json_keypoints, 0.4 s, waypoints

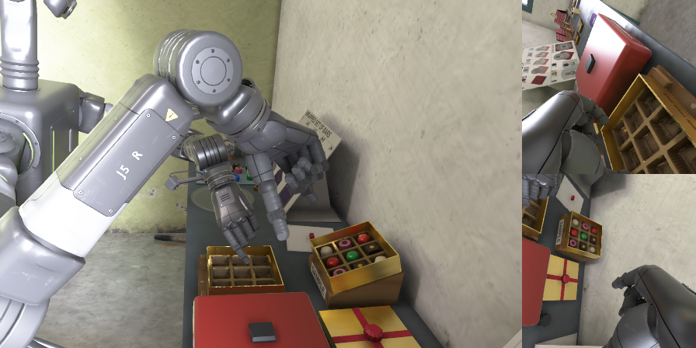R 500 -422 327, 44 -29 -85, 56 83 0, 72, tips 15 -12 123, 16 105 124, 6 44 75, -10 40 66, -21 39 60. L 478 -133 95, 45 -1 -89, 1 100 0, 43, tips 15 -7 125, 15 -86 125, 6 -43 74, -10 -40 66, -22 -39 60. Base. Camera 362 -855 542, 18 92 -35, 98 -16 8
{"right": {"points": [447.1, -387.3, 429.4, 473.9, -460.2, 327.0, 525.1, -383.8, 327.3], "thumb": [15.1, -12.3, 123.0], "index": [15.6, 105.5, 123.8], "middle": [5.9, 43.9, 74.8], "ring": [-10.0, 39.9, 66.3], "little": [-21.0, 39.3, 60.1]}, "left": {"points": [423.3, -131.9, 201.6, 478.0, -101.3, 94.6, 477.5, -164.0, 94.8], "thumb": [15.0, -6.9, 124.5], "index": [14.6, -85.7, 125.3], "middle": [6.1, -43.4, 74.2], "ring": [-9.9, -40.4, 66.2], "little": [-21.5, -38.7, 59.6]}, "base": [0.0, 0.0, 0.000]}

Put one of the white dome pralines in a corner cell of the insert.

{"right": {"points": [447.1, -386.9, 429.6, 473.9, -459.8, 327.2, 525.0, -383.5, 327.5], "thumb": [14.9, -12.0, 123.1], "index": [15.8, 105.6, 124.2], "middle": [5.8, 43.2, 75.0], "ring": [-10.0, 39.9, 66.1], "little": [-21.6, 39.4, 60.6]}, "left": {"points": [417.5, -56.9, 201.4, 471.4, -34.1, 94.4, 472.3, -77.5, 94.4], "thumb": [15.0, -20.9, 124.6], "index": [14.6, -73.7, 125.3], "middle": [6.2, -43.2, 73.9], "ring": [-9.9, -40.5, 66.2], "little": [-21.3, -38.6, 59.7]}, "base": [0.0, -0.1, 0.000]}
